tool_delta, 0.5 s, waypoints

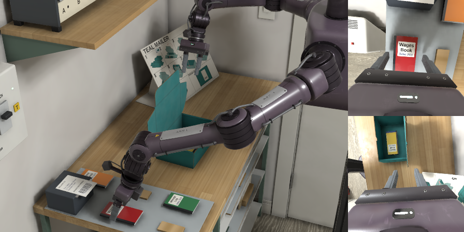R 56 968 1904, -18 90 -39, -90 0 43, 45. L -183 1155 1306, -31 94 13, 38 0 92, 92. Base. Camera 1199, 0 53 85, 100 1 0

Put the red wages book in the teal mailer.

R500498499 L497500513500501500466 B500500500
